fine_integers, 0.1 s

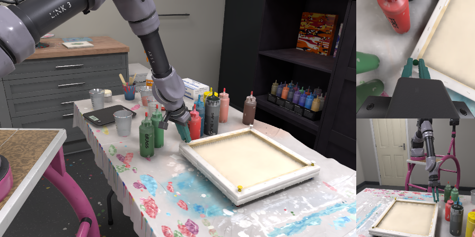R 676 445 80, 28 33 -90, 74 -67 -1, 13. Camera 595 -552 597, 5 91 -40, 100 -4 3
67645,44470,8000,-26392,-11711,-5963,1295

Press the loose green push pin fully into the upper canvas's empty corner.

67656,44448,7747,-26396,-11711,-5960,0
